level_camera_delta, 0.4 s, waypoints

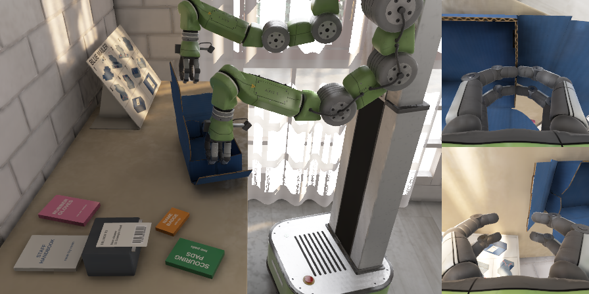R -130 606 1360, -8 97 -23, 25 -21 -95, 49, tips 18 -33 131, 18 32 131, -18 32 131, -18 -32 131. L -30 689 973, -16 99 -4, 22 0 -98, 0, tips 18 9 130, 18 -4 127, -18 -6 129, -18 7 129. Base. Camera 754, -1 55 84, 100 2 0

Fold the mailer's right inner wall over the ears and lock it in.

R491599538506501494497t500501500i500499500m500500500r500501500 L503508499500500500500t500498500i500500502m500502500r500499501 B500500501
